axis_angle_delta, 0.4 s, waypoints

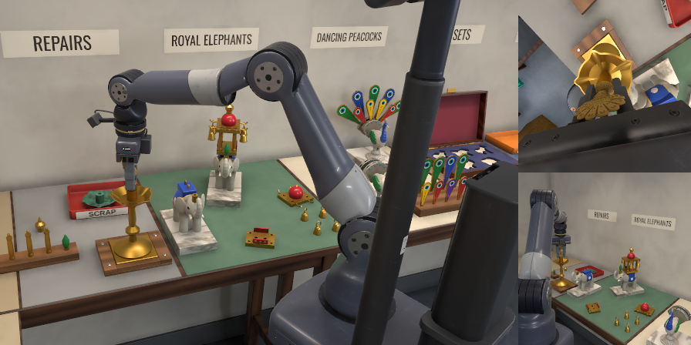R 563 228 207, 0 1 -100, 76 -65 0, 27. Base. Camera -399 838 807, 61 -66 -45, -70 -71 8

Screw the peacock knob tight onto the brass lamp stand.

position: 0.0 -0.1 0.0; rotation: -0.01 0.01 -1.00 5.8; gripper: 6.4
base: 0.0 0.0 0.0
